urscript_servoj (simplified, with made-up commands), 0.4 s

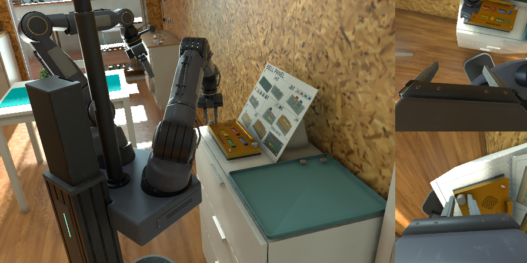R joints -37 65 -15 64 -5 61 -10, 540 67 862, 0 0 -100, 67 -75 0, 30. L joints 1 -16 13 111 -11 71 -19, 336 213 1123, 27 -15 -95, -50 -86 0, 110. Torso joints 487. Base. Camera -556 -875 1493, 66 62 -43, 66 -75 -7
right: servoj([-0.6415, 1.1338, -0.2548, 1.1233, -0.0856, 1.0729, -0.1699])
right: rq_move(184)
left: servoj([0.0185, -0.2707, 0.2223, 1.9327, -0.1858, 1.2464, -0.3337])
left: rq_move(0)
set_torso([0.487])
set_base([0.000, 0.000, 0.0000])

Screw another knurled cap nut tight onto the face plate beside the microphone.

right: servoj([-0.5434, 1.1198, -0.0600, 1.1192, -0.2841, 1.0973, -1.0526])
left: servoj([0.0183, -0.2708, 0.2230, 1.9308, -0.1859, 1.2489, -0.3331])
